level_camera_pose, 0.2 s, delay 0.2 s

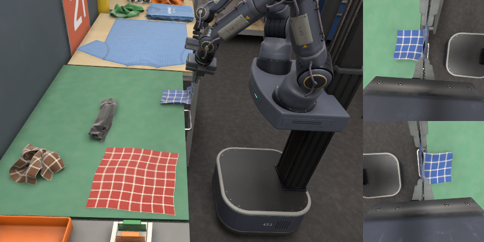R 98 573 1115, -11 92 -37, -99 -13 -2, 3. L 99 573 1016, -12 92 37, 99 13 1, 2. Base. Camera 1443, 5 61 79, 100 -7 0
R525643529489592463401487498003 L525643504488592537599513501002 B500500500

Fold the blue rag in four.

R514644529501593462400501499000 L514644504500593537600499501001
